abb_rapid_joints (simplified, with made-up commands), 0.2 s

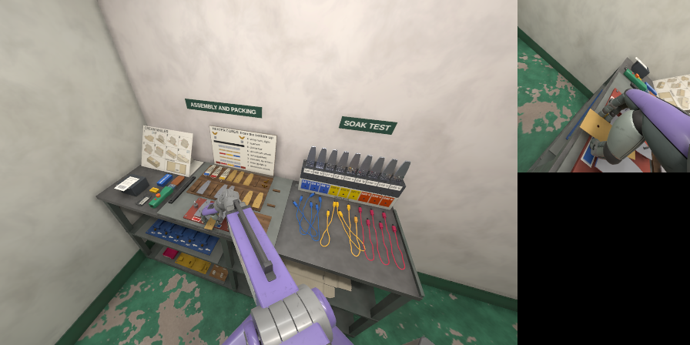R joints 19 80 20 36 -60 -65, 604 -76 840, 2 3 -100, 82 56 3, 39, tips 15 21 122, 24 75 123, 7 75 123, -9 31 77, -18 32 69. Torso joints 624. Base. Camera 20 114 1616, 59 -52 -62, -66 -75 0
MoveAbsJ [18.6,79.9,20.1,35.7,-60.0,-65.5], v10, fine, tool0;
g_MoveTo 39.4;
Set_thumb [14.9,20.7,122.1];
Set_index [23.8,74.9,122.9];
Set_middle [6.6,75.2,122.6];
Set_ring [-8.6,31.4,76.7];
Set_little [-18.0,31.8,69.1];
Set_torso [624.3];
Set_base [0.0,0.0,0.0];

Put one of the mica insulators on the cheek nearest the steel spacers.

MoveAbsJ [18.6,80.3,19.5,35.6,-60.3,-65.3], v20, fine, tool0;
g_MoveTo 35.2;
Set_thumb [14.9,22.8,121.9];
Set_index [23.8,72.8,122.9];
Set_middle [6.6,73.2,122.6];
Set_ring [-8.6,30.4,73.5];
Set_little [-17.0,31.8,67.1];
Set_base [-0.3,-0.1,0.0];
